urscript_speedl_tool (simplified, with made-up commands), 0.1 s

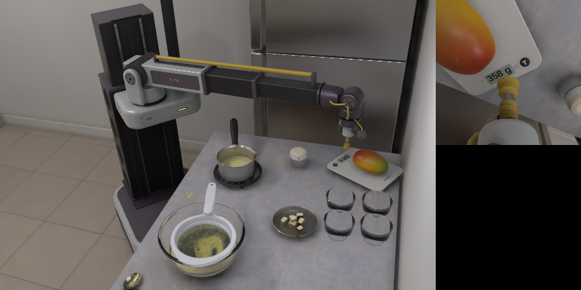R 384 929 1318, 0 100 0, -91 0 -42, 40. Camera 1031, -4 56 83, 100 8 0

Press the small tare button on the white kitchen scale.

speedl(in_tool([-0.044, 0.046, 0.104, 0.00, 0.00, 0.00]), a=5)
rq_move(0)
